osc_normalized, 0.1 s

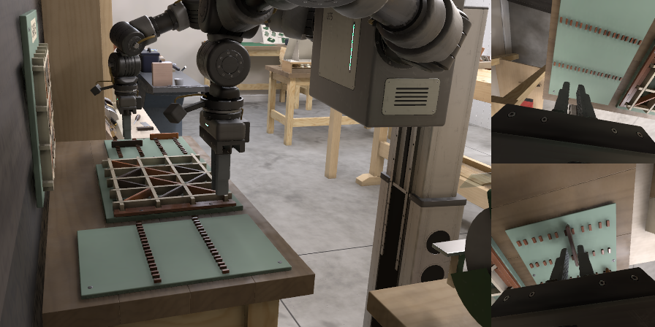R 599 -457 40, 0 0 -100, 12 -99 0, 18. L 435 273 135, 0 0 -100, 12 -99 0, 15. Camera 574 1086 437, -21 -93 -30, -98 21 4

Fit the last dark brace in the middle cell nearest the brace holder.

[-0.002, 0.000, -0.029, 0.000, 0.000, 0.000, 0.68, 0.000, 0.000, 0.000, 0.000, 0.000, 0.000, 0.73]
